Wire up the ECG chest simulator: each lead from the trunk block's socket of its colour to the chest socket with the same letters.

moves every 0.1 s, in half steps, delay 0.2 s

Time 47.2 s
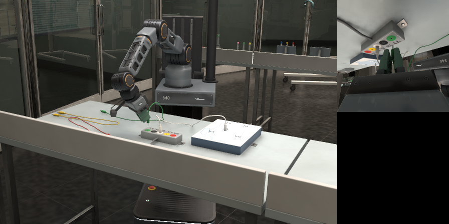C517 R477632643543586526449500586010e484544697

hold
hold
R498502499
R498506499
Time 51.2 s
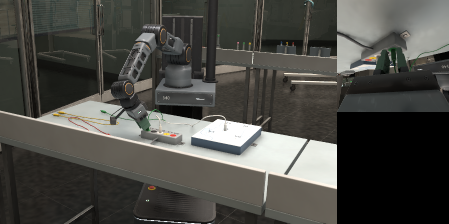C517 R477640642543587525449500586020e483549695

R484472494
R472454488499502502500
R463446493496506507500
R459448508491514515500
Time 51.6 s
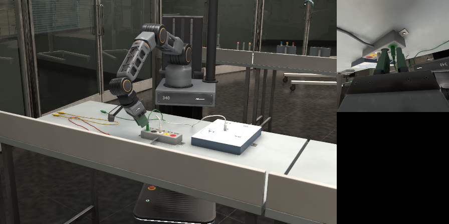C517 R473633641543587525450500586019e482547696

R456460532488524526500
R451476560486532536500
R446492582487538545507
R441500600488542550500
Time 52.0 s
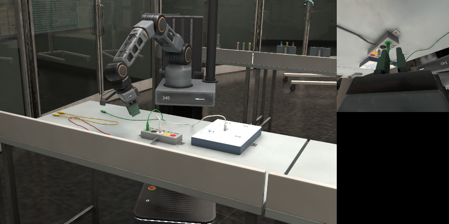C517 R465625645532594513462500592019e482537702

R435500611490542552500
R433500618495542553500
R431500620501542553500
R433498620505542552500
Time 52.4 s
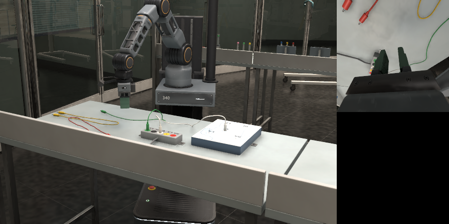C517 R449624671492600500497500600026e487515723

R435496619507540552500
R434496622513542550500
R432496624517544551500
R434496624521544552500
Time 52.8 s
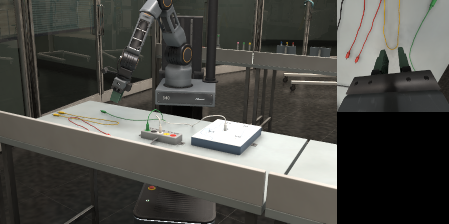C517 R435624698457590513528500596026e488511731

R439498618525544551500
R448512604529542548500
R457530583529536540500
R471552555521526528500
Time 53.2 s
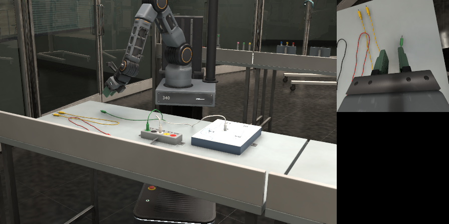C517 R422625724438565544558500582026e480516728

R483568531515516517500
R493568512508508508500
R497558503
R500536500
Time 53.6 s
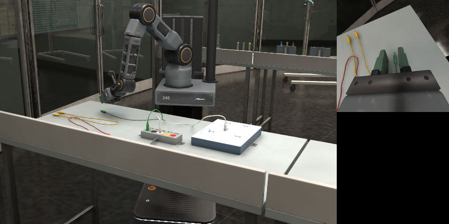C517 R418636732437551559568500573026e469527721

R500518500
hold
hold
hold
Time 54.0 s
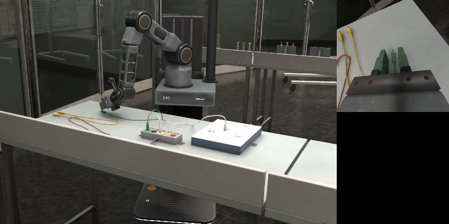C517 R418643732437550560569500573026e465535717

R500512498
R499524496500502500500
R497524495
R500520498
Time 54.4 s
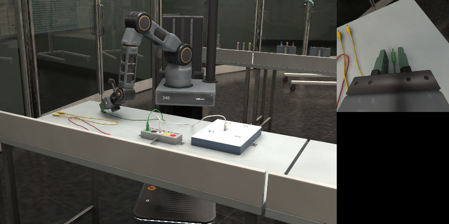C517 R418646732437550560569500572026e463538716

R500512500
hold
R500504500500500500474
hold
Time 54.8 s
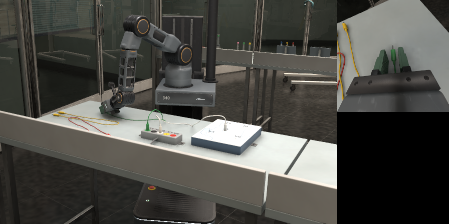C517 R418648732437549560569500572026e462540715

hold
R500504500498500499500
hold
hold
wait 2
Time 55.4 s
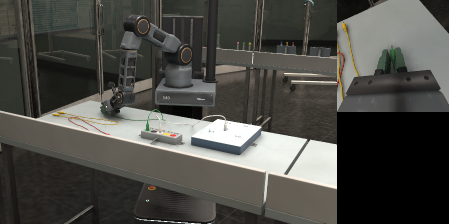C517 R418648732438550560570500572012e463540715

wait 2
R498496499
R498486499
R502458500
R512434497497502497500
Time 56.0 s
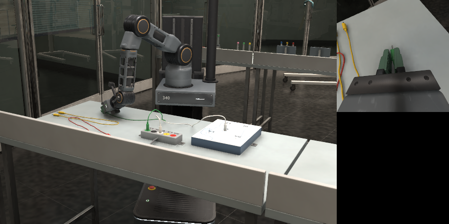C517 R418648731438550560569500572010e463539715

R531416490492508492500
R551412481486514487500
R577428470481518482500
R599450461476520477500
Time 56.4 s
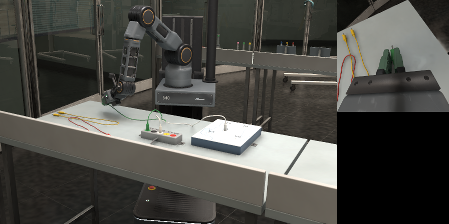C517 R421635730441554560571500570010e470527720

R614474453471522476500
R623492448472522478500
R626502445470522479500
R628506445468524479500
